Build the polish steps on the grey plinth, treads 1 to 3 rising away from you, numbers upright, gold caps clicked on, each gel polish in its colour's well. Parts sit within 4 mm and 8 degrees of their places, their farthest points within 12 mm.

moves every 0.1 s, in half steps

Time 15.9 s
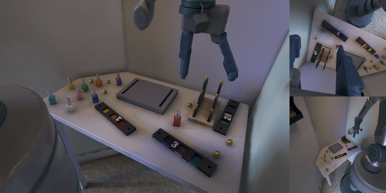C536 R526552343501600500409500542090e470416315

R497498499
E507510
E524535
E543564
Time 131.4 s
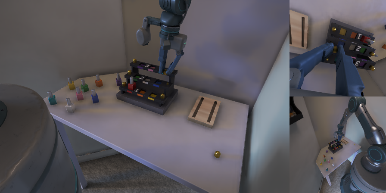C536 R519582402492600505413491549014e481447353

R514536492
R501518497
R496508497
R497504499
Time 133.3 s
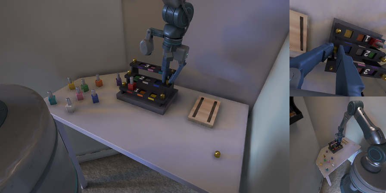C536 R521590402493600505413491549014e484453355

R496512497
R496516497
R497520499
R497522499
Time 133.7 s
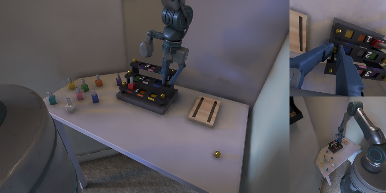C536 R521592402493600505413492549014e485454355

R497514499
R495504498
R495500498
hold
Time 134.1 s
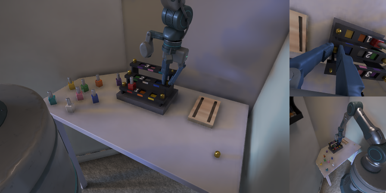C536 R521592402493600505413492549014e485454356

R496498497
hold
R496500497500502500516
hold
hold
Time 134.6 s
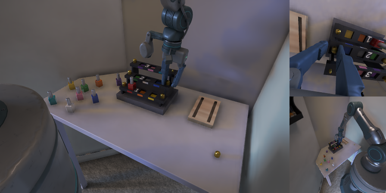C536 R521593402493600505414492550030e485454356

hold
R497492499
R497478502500498500500
R496464500
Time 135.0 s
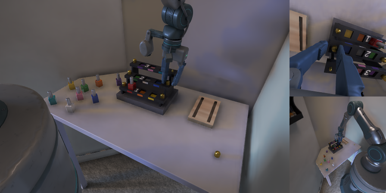C536 R521590402493600505413491549030e484453355

R504458482
R517462456501500497500
R532482427498500497500
R543504409498500497500
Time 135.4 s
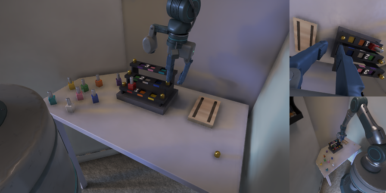C536 R526585391495600504413493549030e485447349

R547522400498500497500
R547528400498500497500
R545530399
R545530399496500497500
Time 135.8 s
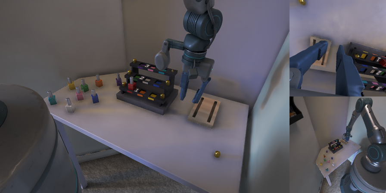C536 R537591370496600504413495549030e493448339

R546530401497500495500
R546530401497500495500
R546530401
R546532401496500497500
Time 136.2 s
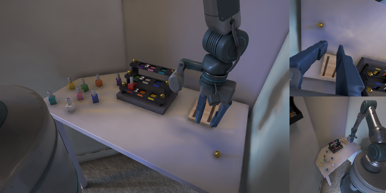C536 R547599349498600502413497549030e502452329

R543532409497500495500
R536532420
R523526446
R509518472
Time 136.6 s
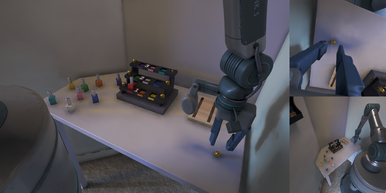C536 R554605335500600502413499549030e509458319

R503508489
R502504495
hold
hold
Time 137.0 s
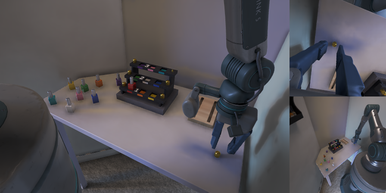C536 R555607333500600501413500549030e510459318

R497496499
hold
R497498499
R497508499
R499520498
R499534498497500499500
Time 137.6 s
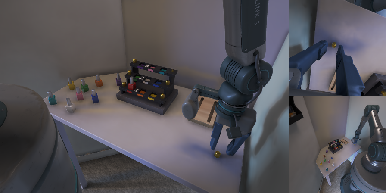C536 R555609333500600501413500549030e511461319

R501538497
R499532498
R499520498
R499508498
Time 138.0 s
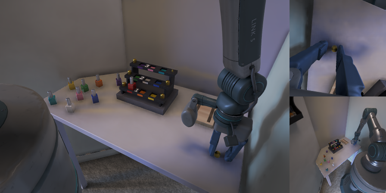C536 R555616333500600500413500549030e514467320

hold
hold
hold
R497498499502500499470
hold
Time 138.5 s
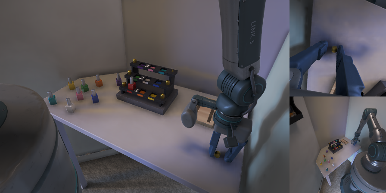C536 R555617333501600500413501549030e514468320

R497496499500500500500
hold
hold
hold
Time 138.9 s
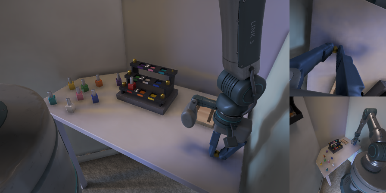C536 R555616333501600500413500549014e514467320

R497490502
R495476507
R490460526
R478446556501500502500
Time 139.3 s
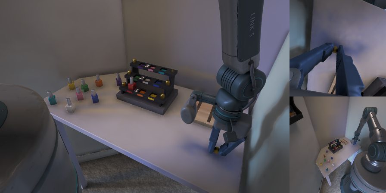C536 R555612335501600500413501549014e512464321

R469444579502500503500
R466446590502500503500
R465450593502500503500
R464452596502500503500
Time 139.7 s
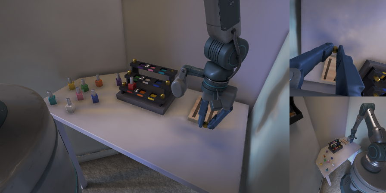C536 R549603351499600501413499549014e504456331

R464452596
R462452597504500503500
R463452597504500503500
R464454596502500503500
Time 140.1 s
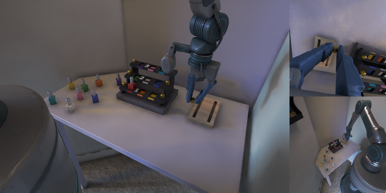C536 R540592375497600502413496549014e495451341

R466452595502500503500
R463454594504500503500
R463454594504500503500
R464456596502500503500
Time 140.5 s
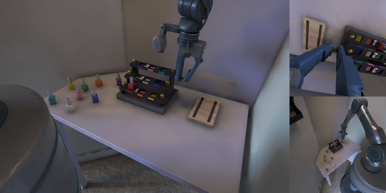C536 R534584393495600503413494549014e487449349

R468462589502500503500
R470474574504500503500
R479490548
R489504522
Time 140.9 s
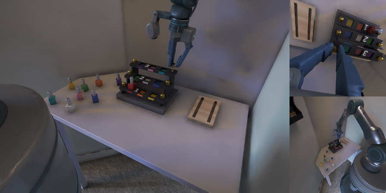C536 R527577410493600504413492549014e482451355

R497510506
R498506501
hold
hold
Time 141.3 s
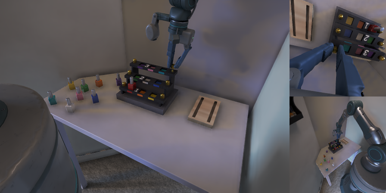C536 R527579412493600505413491549014e483452356

R496502497
R498508497
R498512497
R499510498
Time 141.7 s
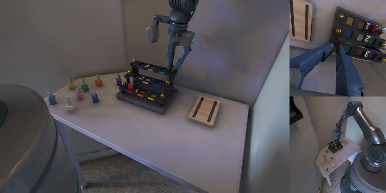C536 R527581412493600505413491549014e483453356

R497512499
R497516499
R497518499
R497522499
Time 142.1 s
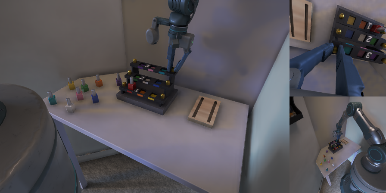C536 R527583412494600505413492549014e484455357

R495514498
R496502500
R496500500
hold
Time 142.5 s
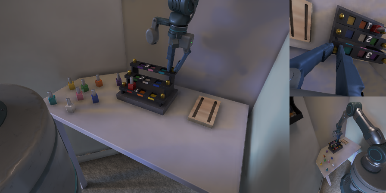C536 R527583412493600505413492549014e484455357

R496500497
hold
hold
R497496499
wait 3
